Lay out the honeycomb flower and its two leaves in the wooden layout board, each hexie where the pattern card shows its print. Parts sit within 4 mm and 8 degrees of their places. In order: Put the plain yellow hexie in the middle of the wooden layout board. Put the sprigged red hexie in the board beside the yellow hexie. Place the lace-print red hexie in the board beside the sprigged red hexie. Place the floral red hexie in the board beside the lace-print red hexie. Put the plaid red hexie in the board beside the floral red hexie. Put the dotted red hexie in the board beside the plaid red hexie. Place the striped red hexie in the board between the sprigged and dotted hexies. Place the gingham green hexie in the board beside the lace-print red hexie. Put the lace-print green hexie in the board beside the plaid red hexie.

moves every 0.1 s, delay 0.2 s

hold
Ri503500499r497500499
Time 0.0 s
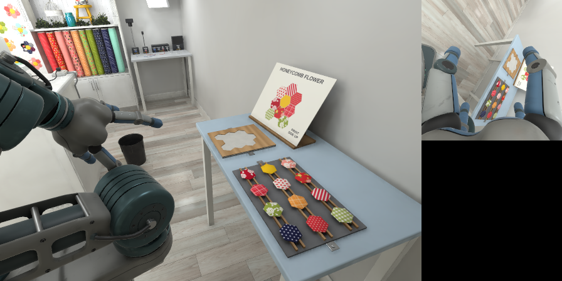C532 R445564359524573564590459513160t500407658i593500658m500593658r407500658e414557277

Ri511500495r489500495
Ri518500490r482500490
Ri521500487r479500487
hold
Ri513500491r487500491
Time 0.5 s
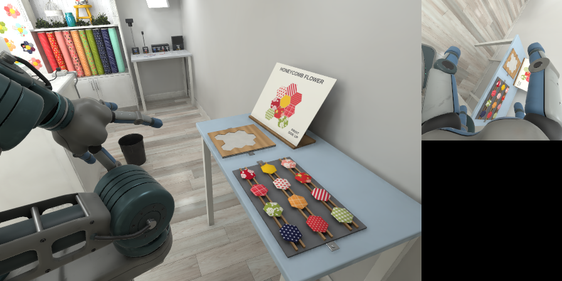C532 R445564359524573564590459513160t500407658i608500650m500593658r392500650e414557277

Ri508500494r492500494
Ri507500494r493500495
Ri504500496r491500492
Rr492500494 B502500504
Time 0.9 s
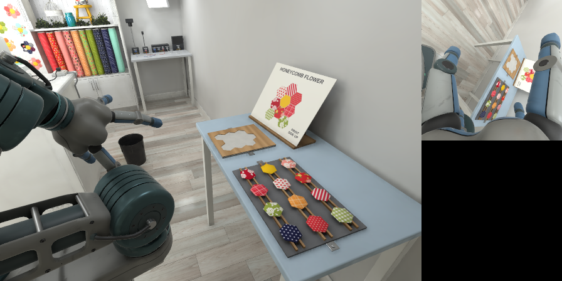C532 R445564359524573564590459513160t500407658i621500641m500593658r388500647e414557277

B508500514
B517500529
Rr494500496 B525501543
R501501500r492500493 B531502554
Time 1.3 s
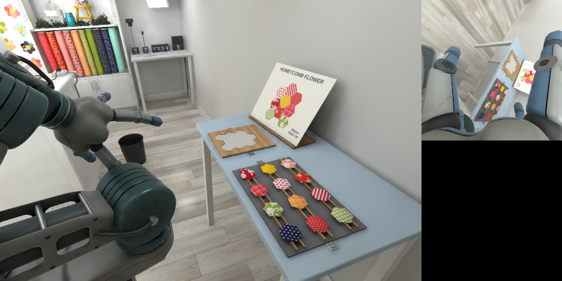C532 R445564361522573565590459516160t500407658i624500638m500593658r387500647e415557278

Rr490500492 B535502562
Rr489500491 B539502566
Rr492500494 B541503570
Rr491500493 B542503571
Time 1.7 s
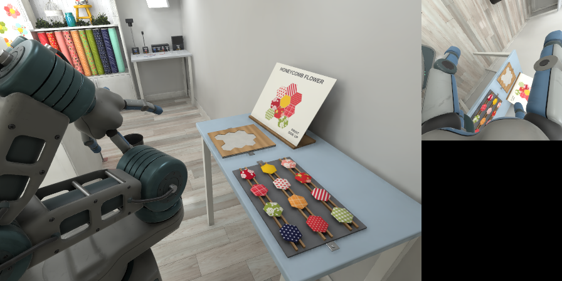C532 R442564376510573568586459531160t500407658i624500638m500593658r387500647e427558288

R500500499 B540503568
B537502561
Rr490500492 B532502554
Rr490500492 B526501544
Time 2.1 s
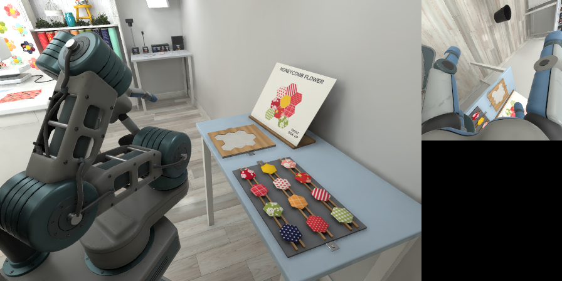C532 R435564395493573568576459551160t500407658i624500638m500593658r387500647e442558308

B520501532
R502500498r489500491 B512501519
hold
R502500498
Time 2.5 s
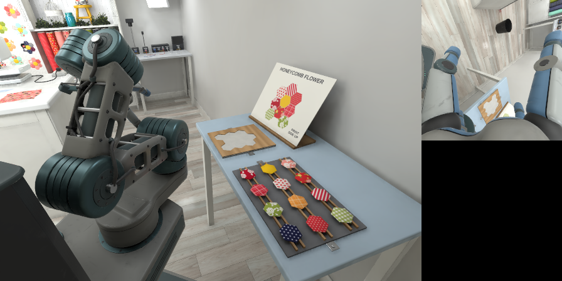C532 R430564403486573567570459559160t500407658i624500638m500593658r386500647e447558317

hold
hold
hold
hold
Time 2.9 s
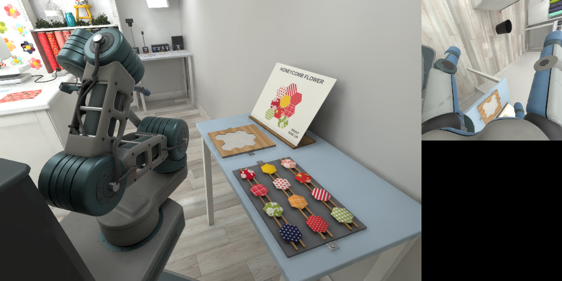C532 R430564403486573567570459558160t500407658i624500638m500593658r386500647e447558317

R510503501498501501500t500508500m500492500
R521506502496503502500t500512500m500488500
R535510502493505502500t500511500m500489500
R543513503491506502500t500511499m500490499e510480490
R548515503490506503500t500511500m500489500e504474491
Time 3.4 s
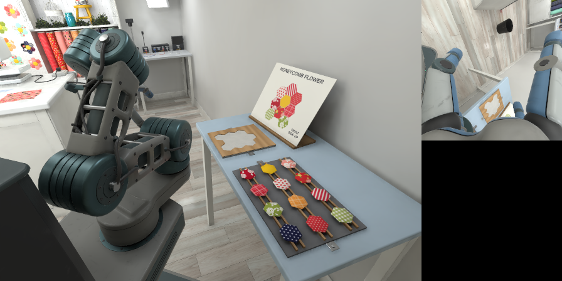C532 R434565404486574566572462558154t500414658i624500638m500587658r383500644e448556316

R550515502491506502500t500511500m500489500e495469498
R549515502491506502500t500512500m500489500r496500496e489468507
R548516502491507502500t500511500m500489500e489468517
R548516502491508502500t500511500m500489500e492470522
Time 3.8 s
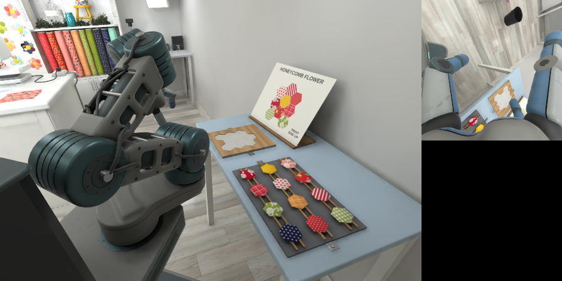C532 R456572405488583555580475555124t500429658i624500638m500573658r377500639e449541315

R549517501491509502500t500512500m500489500e499472524
R549518501490509501500t500512500m500489500
R549519501490508501500t500512500m500489500
R548520501491508501500t500512500m500488500
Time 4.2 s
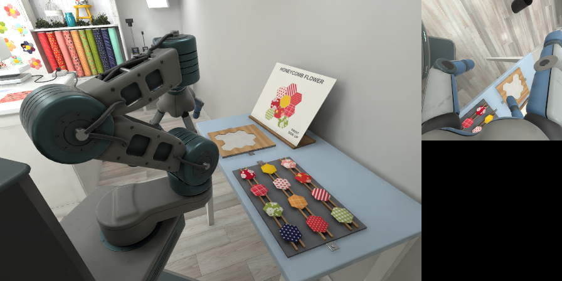C532 R473578406490589545585484550101t500441658i624500638m500562658r376500638e447531322

R548521500491509500500t500512500m500488500
R548522500491509500500t500506500m500488500
R548523500491509500500t500504500m500494500
R549525499490509499500m500494500
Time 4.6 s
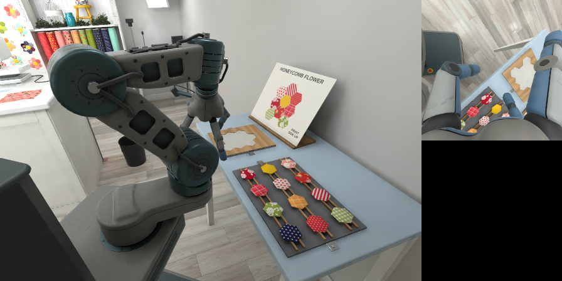C532 R496588407492594532591494540070t500458658i624500638m500547658r376500638e454518340

R549525499490509499500t500507498i499500500m500492497r501500502
R548526500491509498500t500501499i500500499m500498499r499500500
R548527500491509498500t500499500m500499500
R548527500491509498500t500497501i501500499
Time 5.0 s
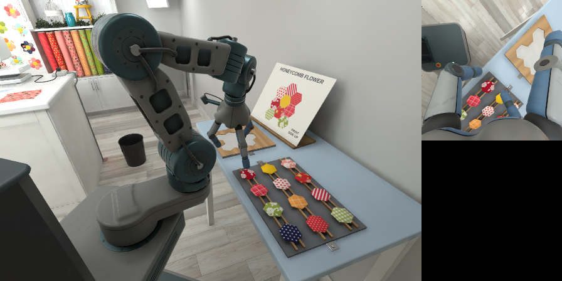C532 R517599407494598520596500529056t500463657i623500639m500538657r376500638e471510354

R548527500491509498500i500500501
R546526499491509497500i501500500
R541523499492508497500
R530516500495505498500
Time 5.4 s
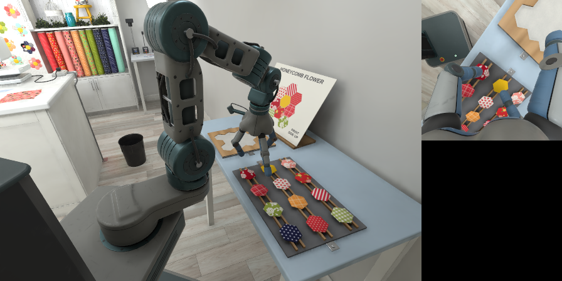C532 R535609407497600509598502519059t500461657i624500638m500539657r375500637e485509365

R519510500497503498500
R509505499
hold
hold
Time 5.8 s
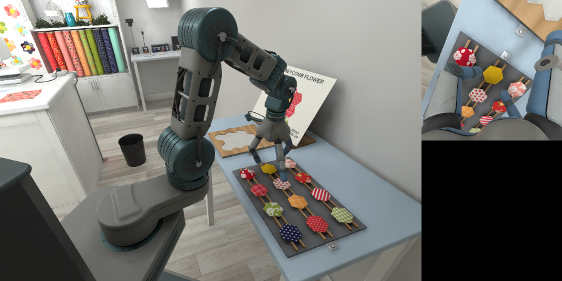C532 R548616406499600500599501510060t500461657i625500638m500539657r375500637e498512373

hold
hold
R500507501
R499515502
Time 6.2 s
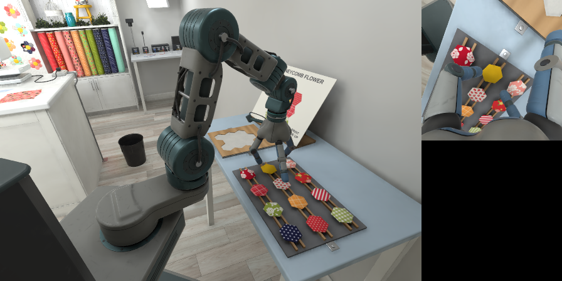C532 R548617406500600500599500510060t500461657i625500638m500539657r375500637e498512373

R499519502500501500500
R499519501
R499514500
R500509500
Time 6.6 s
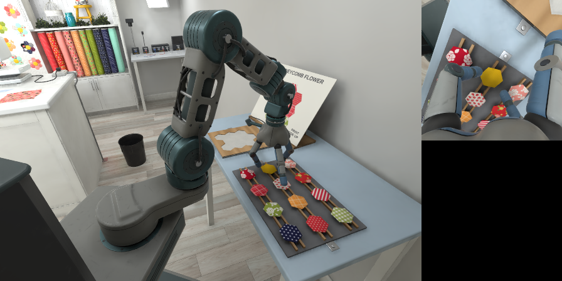C532 R548622407500600500600500510060t500461657i625500638m500539657r375500637e500513375

hold
hold
hold
Rt500505500m500495500
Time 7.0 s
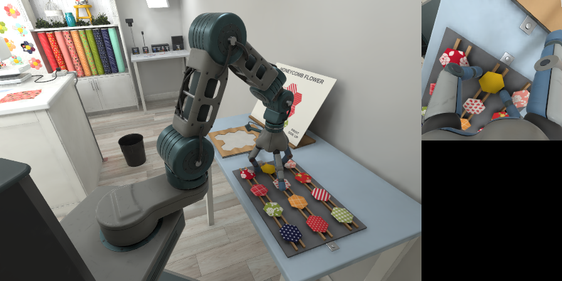C532 R548626407500600500600500509060t500461657i625500638m500539657r375500637e502514377

hold
Rt500505500m500495500
Rt500505500m500495500
Rt500501500i499500501m500498500r501500501
Rt500501500i498500502m500498500r502500502
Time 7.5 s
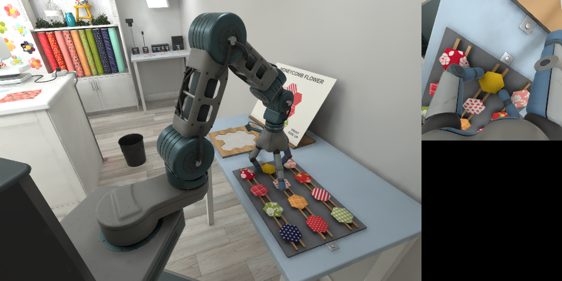C532 R548626407500600500600500509050t500466657i625500638m500534657r375500637e502514377

R500498500m500498499
R500494500t500502499r502500502
R500490500i499500501
R500486500
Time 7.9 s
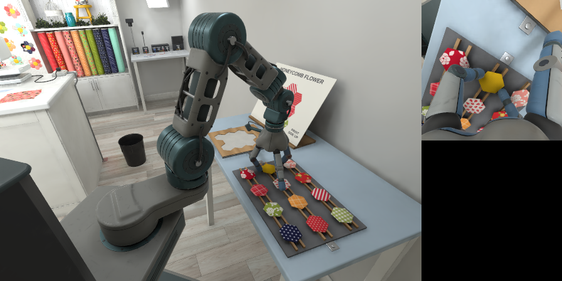C532 R548625407500600500600500509048t500466658i623500639m500533657r377500639e502514377

R500488500t500501500
R499494500
hold
hold
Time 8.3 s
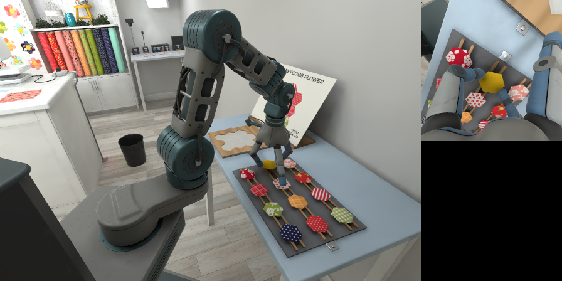C532 R548621407500600500600500509047t500467657i622500640m500533657r378500640e500513375

hold
R498495509500499500500
R494491519500498500500
R489490533500497500500
R486491543500497500500
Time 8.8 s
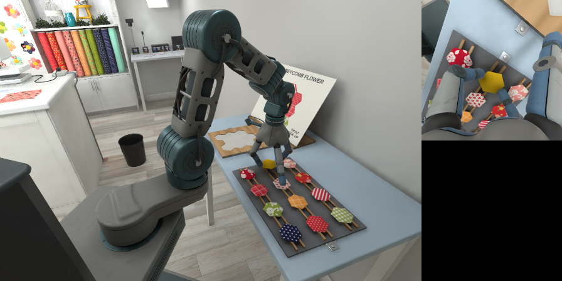C532 R547619410500600500599500510047t500467657i622500640m500533657r378500640e498513377

R484494549500496500500
R484498550500495500500
R484500550500495500500
R485500549500495500500
